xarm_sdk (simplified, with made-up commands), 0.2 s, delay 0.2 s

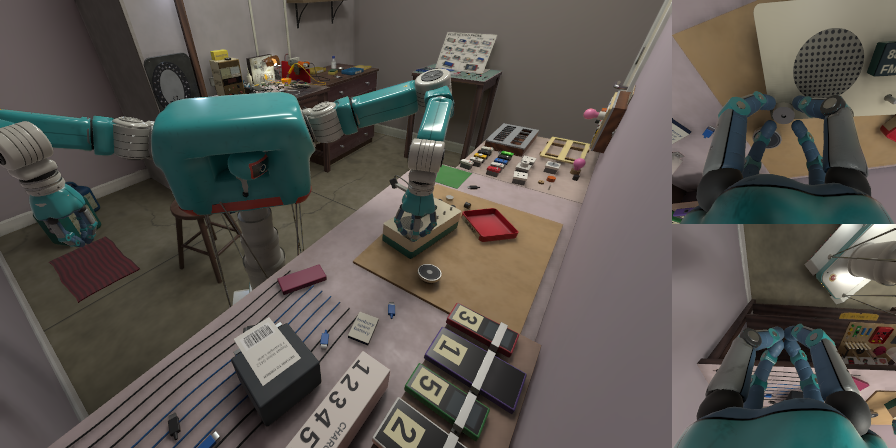R 369 -318 177, 0 1 -100, 3 100 1, 5, tips 0 -9 124, 9 0 124, 0 9 123, -9 0 123. L 393 442 86, 0 0 -100, -94 35 0, 30, tips 0 22 123, 22 0 123, 0 -22 123, -22 0 124. Base. Camera 984 138 598, -79 13 -60, 18 98 -2
right.set_servo_cartesian([368.7, -318.1, 177.2, 179.7, 0.0, 178.5])
right.set_gripper_position(32)
right.move_thumb(0.0, -9.0, 123.5)
right.move_index(9.4, 0.0, 123.7)
right.move_middle(0.0, 9.0, 123.4)
right.move_ring(-9.4, 0.0, 122.8)
left.set_servo_cartesian([392.6, 442.0, 86.3, -179.7, -0.2, -110.5])
left.set_gripper_position(203)
left.move_thumb(0.0, 21.7, 122.7)
left.move_index(21.6, 0.0, 123.4)
left.move_middle(0.0, -21.9, 123.1)
left.move_ring(-22.0, 0.0, 123.5)
base.move(0.0, 0.0, 0.0)

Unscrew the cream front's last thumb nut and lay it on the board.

right.set_servo_cartesian([368.6, -318.1, 177.3, 179.7, 0.0, 178.5])
right.set_gripper_position(27)
right.move_thumb(0.0, -8.8, 123.4)
right.move_index(9.8, 0.0, 123.4)
right.move_middle(0.0, 9.2, 122.7)
right.move_ring(-9.1, 0.0, 122.6)
left.set_servo_cartesian([392.4, 442.2, 84.4, -179.8, -0.2, -100.7])
left.set_gripper_position(41)
left.move_thumb(0.0, 15.4, 123.2)
left.move_index(13.7, 0.0, 122.6)
left.move_middle(0.0, -15.5, 123.2)
left.move_ring(-14.7, 0.0, 123.6)
base.move(-0.2, 0.0, 0.0)
